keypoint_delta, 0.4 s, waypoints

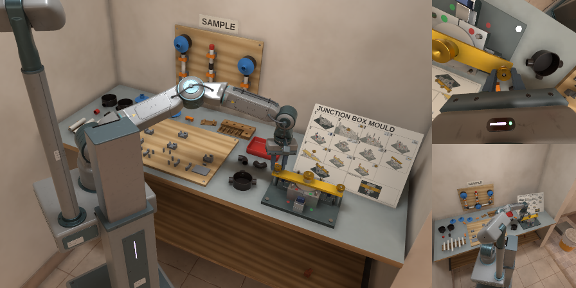R 276 909 1128, 0 100 0, -100 0 -7, 31. Base. Camera 1868, 2 58 81, 100 -4 0

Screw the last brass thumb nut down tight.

R499499500465500482539501518
